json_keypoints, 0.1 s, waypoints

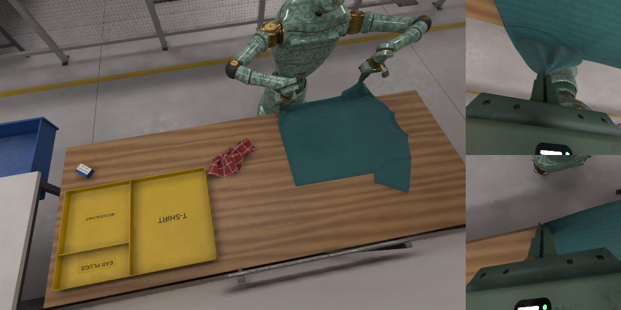R 449 -226 46, -11 1 -99, 0 100 1, 4. L 394 245 120, -11 0 -99, 0 -100 0, 3. Base. Camera 1200 -617 1137, -42 5 -91, 18 98 -3
{"right": {"points": [461.8, -227.5, 165.1, 448.9, -238.2, 45.7, 448.9, -214.7, 45.9]}, "left": {"points": [406.7, 245.9, 239.5, 394.1, 233.7, 120.2, 394.0, 257.1, 120.1]}, "base": [0.0, 0.0, 0.000]}

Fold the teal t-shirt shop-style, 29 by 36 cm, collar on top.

{"right": {"points": [471.2, -228.0, 168.5, 455.0, -236.9, 49.5, 455.0, -216.9, 49.7]}, "left": {"points": [420.3, 245.1, 247.2, 408.1, 234.6, 127.9, 408.0, 254.6, 127.8]}, "base": [-0.2, 0.0, 0.000]}
